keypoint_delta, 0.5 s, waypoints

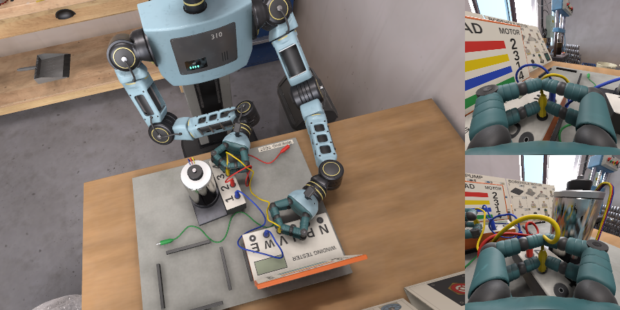R -69 747 345, -30 -2 -95, -95 -5 30, 0, tips 19 -5 108, 19 6 108, -19 11 108, -19 -11 107. L 63 743 175, -72 1 -69, -69 1 72, 0, tips 19 5 109, 19 -7 109, -19 -10 107, -19 11 108. Base. Camera 848, -6 88 48, 100 7 0

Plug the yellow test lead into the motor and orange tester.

R500510498499499501499499501t500511491i500484485m500484486r500516486 L500513499500500501500501501t500488488i500518483m500515487r500484486 B500500500
